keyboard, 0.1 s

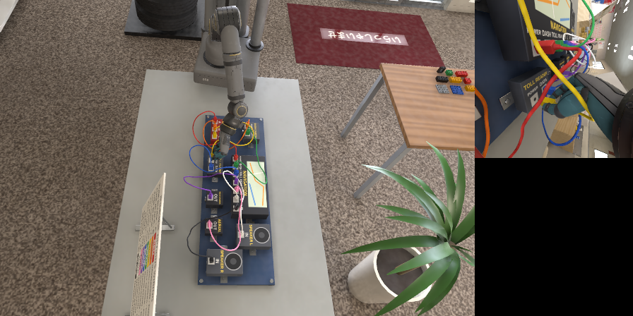R 18 1106 675, -61 78 -9, 19 3 -98, 2, tips 15 30 104, 13 51 105, 6 38 52. Base. Camera 1184, 9 85 52, 99 -11 0

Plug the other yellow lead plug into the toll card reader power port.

> f1 x2
